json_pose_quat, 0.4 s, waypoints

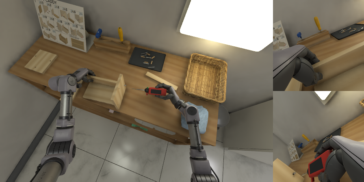R 521 -127 861, 20 97 -14, 98 -20 3, 32, tips -6 22 120, 22 64 124, 5 74 126, -14 78 121, -32 64 109. L 616 291 838, 10 -31 -95, -96 21 -17, 8, tips 11 -38 123, 22 -62 126, 5 -61 126, -12 -62 122, -30 -55 109. Base. Head 0 66. Camera 220 0 1528, 41 0 -91, 0 -100 0
{"right": {"position": [0.521, -0.127, 0.861], "rotation": [0.407, -0.580, -0.485, -0.513], "gripper": 0.032, "thumb": [-0.006, 0.022, 0.120], "index": [0.022, 0.064, 0.124], "middle": [0.005, 0.074, 0.126], "ring": [-0.014, 0.078, 0.121], "little": [-0.032, 0.064, 0.109]}, "left": {"position": [0.616, 0.291, 0.838], "rotation": [0.056, 0.610, -0.775, 0.155], "gripper": 0.008, "thumb": [0.011, -0.038, 0.123], "index": [0.022, -0.062, 0.126], "middle": [0.005, -0.061, 0.126], "ring": [-0.012, -0.062, 0.122], "little": [-0.030, -0.055, 0.109]}, "base": [0.000, 0.000, 0.000], "head": [0.000, 1.150]}

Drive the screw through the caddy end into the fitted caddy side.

{"right": {"position": [0.521, -0.130, 0.867], "rotation": [0.407, -0.579, -0.485, -0.514], "gripper": 0.016, "thumb": [0.011, 0.067, 0.104], "index": [0.020, 0.042, 0.115], "middle": [0.005, 0.055, 0.120], "ring": [-0.013, 0.070, 0.120], "little": [-0.031, 0.065, 0.109]}, "left": {"position": [0.616, 0.291, 0.837], "rotation": [0.057, 0.611, -0.775, 0.155], "gripper": 0.000, "thumb": [0.016, -0.062, 0.112], "index": [0.020, -0.048, 0.121], "middle": [0.005, -0.053, 0.123], "ring": [-0.012, -0.058, 0.121], "little": [-0.030, -0.054, 0.109]}}
